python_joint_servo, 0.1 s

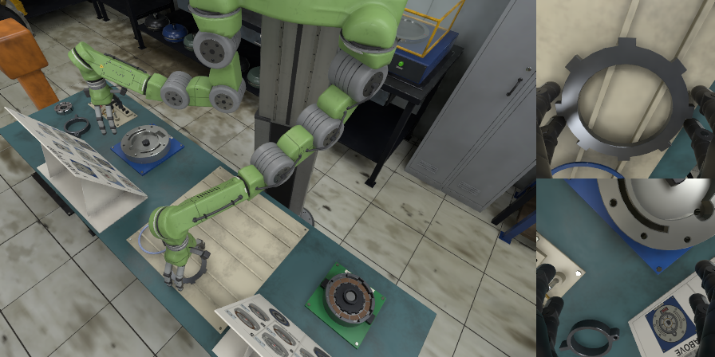R joints 81 -7 77 40 124 142 17, 154 -644 110, 0 0 -100, 89 45 0, 126, tips 18 -74 147, 18 74 147, -18 74 147, -18 -74 147. L joints -35 36 22 36 142 114 -3, 546 -127 13, 0 0 -100, 100 -1 0, 123, tips 18 70 147, 18 -70 147, -18 -70 146, -18 69 147. Torso joints 778. Base. Camera 827 187 917, -60 -17 -78, -33 94 5
right.servo_j([1.412, -0.117, 1.346, 0.698, 2.173, 2.485, 0.293])
right.gripper.move(0.126)
right.move_thumb(0.018, -0.074, 0.147)
right.move_index(0.018, 0.074, 0.147)
right.move_middle(-0.018, 0.074, 0.147)
right.move_ring(-0.018, -0.074, 0.147)
left.servo_j([-0.609, 0.622, 0.382, 0.626, 2.481, 1.992, -0.054])
left.gripper.move(0.123)
left.move_thumb(0.018, 0.070, 0.147)
left.move_index(0.018, -0.070, 0.147)
left.move_middle(-0.018, -0.070, 0.146)
left.move_ring(-0.018, 0.069, 0.147)
torso.move(0.778)
base.move(0.000, 0.000, 0.000)

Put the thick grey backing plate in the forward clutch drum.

left.servo_j([-0.608, 0.621, 0.382, 0.627, 2.482, 1.989, -0.054])
left.gripper.move(0.109)
left.move_thumb(0.018, 0.065, 0.147)
left.move_index(0.018, -0.062, 0.147)
left.move_middle(-0.018, -0.062, 0.146)
left.move_ring(-0.018, 0.063, 0.147)
